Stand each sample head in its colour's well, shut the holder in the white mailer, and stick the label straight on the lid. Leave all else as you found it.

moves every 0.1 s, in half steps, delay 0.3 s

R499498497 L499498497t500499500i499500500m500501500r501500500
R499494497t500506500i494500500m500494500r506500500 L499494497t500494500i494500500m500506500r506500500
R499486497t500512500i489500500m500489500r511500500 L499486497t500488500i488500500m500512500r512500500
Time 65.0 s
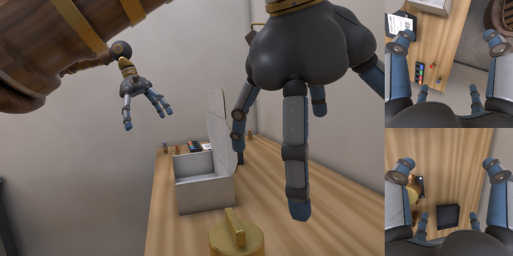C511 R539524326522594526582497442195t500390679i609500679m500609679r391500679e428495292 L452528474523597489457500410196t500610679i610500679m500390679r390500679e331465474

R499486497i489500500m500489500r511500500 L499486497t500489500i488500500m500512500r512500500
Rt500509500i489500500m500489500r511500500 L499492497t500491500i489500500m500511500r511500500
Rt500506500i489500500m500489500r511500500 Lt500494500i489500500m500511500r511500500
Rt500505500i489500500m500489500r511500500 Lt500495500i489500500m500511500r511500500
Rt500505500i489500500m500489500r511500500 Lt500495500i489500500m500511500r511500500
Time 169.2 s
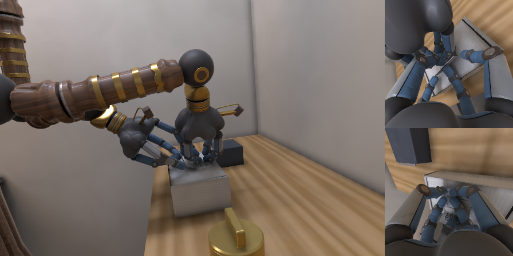C511 R502552415498588547438536430017t500480679i516499677m500516677r480500679e401494359 L484550407576564511514500401091t500552678i525500678m500442679r505498668e344502457

R502502498500504500500i509501504m501509504 L500498500
R504502496500506500500i509501504
R506502496500506500500i510501504m502509504
R506504496500506500500m503509504 L500500500
R506504496i510501504
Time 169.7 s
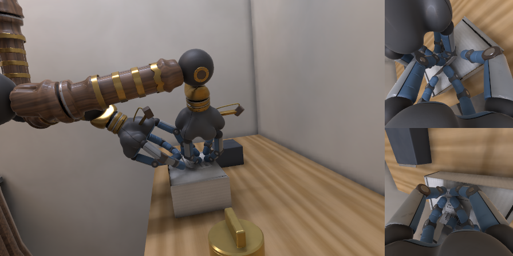C511 R502552415498588547437536431019t500479679i517500677m499518677r479500679e401494359 L484550407576564511514500401091t500552678i525500678m500442679r505498668e344502457

R504504496500502500500m505508504 L500498500
Ri510501505m506508504 L500498500
R500506496m507507504
hold
Rm508507503
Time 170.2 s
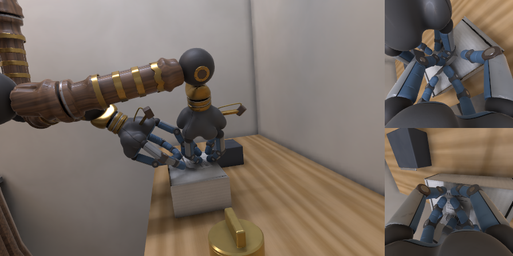C511 R504551415500588548434536434022t500479679i520500678m497521679r479500679e402494359 L484550407576564511514500401091t500552678i525500678m500442679r505498668e345502457

Ri510501504m509507503
hold
Rm509508503 L500500498
Ri511502505
Rm509508503
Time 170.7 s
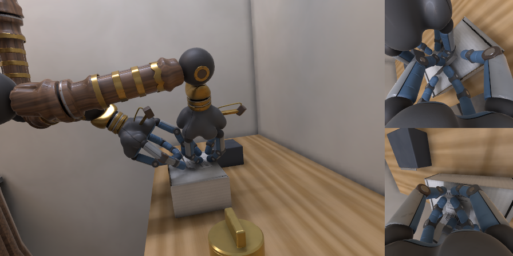C511 R504551415500588548434536434021t500479679i520499678m498520679r479500679e402494359 L485550407576564511514500401091t500552678i525500678m500442679r505498668e345502457

hold
hold
R502494494
R503480484m507509503
R509482457504498500500i506502502
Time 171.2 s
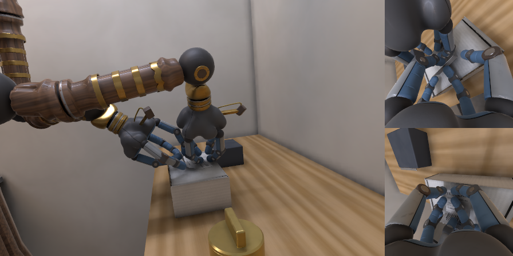C511 R504551415500588548434536434021t500479679i520500679m500520679r479500679e402494359 L485550407576564511514500401091t500552678i525500678m500442679r505498668e345502457

R513492429508494501500i497500498m497499500 L498496500
R514498419508492501500i492499496m494494498 L504490502
R513502427508494499500m494493498 L510484503
R509514455i495499498m496495498 L514480503
R503522484502498500500 L514482503
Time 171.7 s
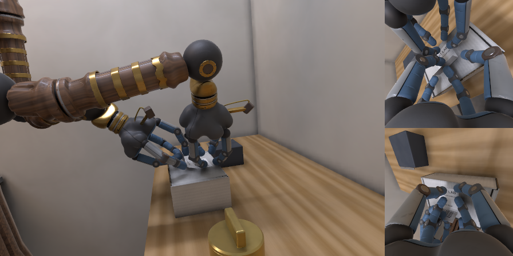C511 R506548406499587550435538433029t500479679i529502682m507528681r479500679e403494357 L485550407576565511514500401091t500552678i525500678m500442679r505498668e345502457

R498514500 L506484504
R496506502 L498486502
L496488500
L496490498
Rm502502501 L494490498r504498497
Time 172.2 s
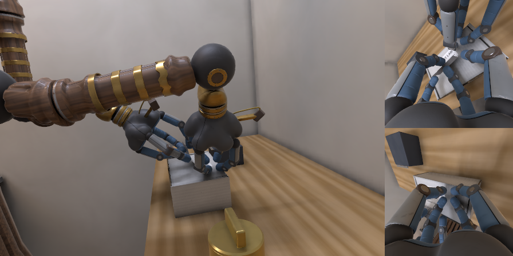C511 R508551395497584554438541433021t500479679i520499678m499520678r479500679e406493354 L488545408576565511514500401091t500552678i525500678m500442679r505498668e347502457

L494492500
Rm503502501 Lr503498498
Ri503502502
Rm503503502
hold
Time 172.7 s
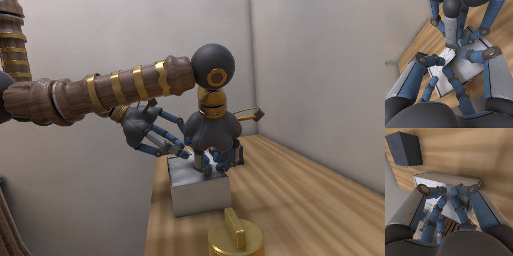C511 R508551395497584554438541433020t500479679i519499678m499519678r479500679e406493354 L487543407576564511514500401091t500552678i525500678m500442679r507496667e347502457

R496502504m504503502
R496496504i504502502m504504502 L496498504500502500500
R496488504i504502502 L496500506500506500500
R496480506 L495506508500506500500
R497478510498500500500i500500499m499500500 L492512507500504500500
R497482514496500500500i498499499m498498499 L492516505500504498500
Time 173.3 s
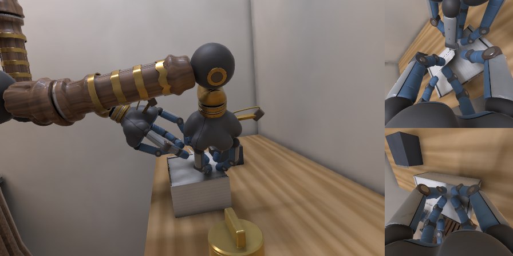C511 R508551395497584554438541433021t500479679i521500679m501520679r479500679e406493354 L487543408576565510514500401090t500552678i525500678m500442679r508496666e346502457

R497488514494500500500 L492518503
R497492508m498498499 L492518501500502500500
R498496502 L494518500
L496514500
L496508498
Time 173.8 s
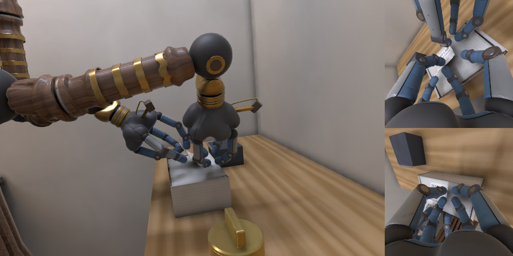C511 R508547398497586551438538432023t500479679i522501679m501522679r479500679e406493356 L486546409576564507510500400090t500552678i525500678m500442679r508496666e343502458

R498498500
L496500500
hold
hold
hold
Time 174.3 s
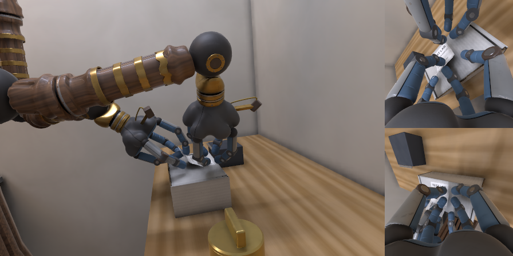C511 R508546398497586551438538432022t500479679i521500679m500521679r479500679e406493356 L485550409576564507509500400090t500552678i525500678m500442679r508496666e342502458

R493500521498500498500 L500498498
R487502541496500498500 L498498494500502500500
R482502555496500500500 L498498494500506500500
R480502562496500500500 L498498494500506500500
R484502557 L498498494500504500500
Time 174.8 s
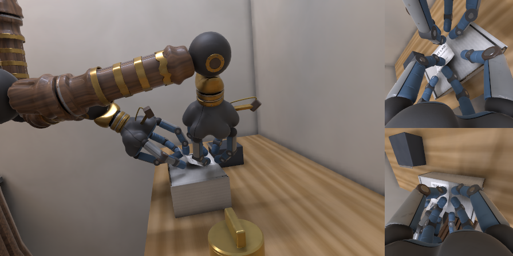C511 R508546400497586550438538432022t500479679i521500679m500521679r479500679e405493356 L485550409576564507509500400090t500552678i525500678m500442679r508496666e342502458

R487502545498500498500 L498498494
R490508525
R490516505 L498500498
R494516498
R498510500
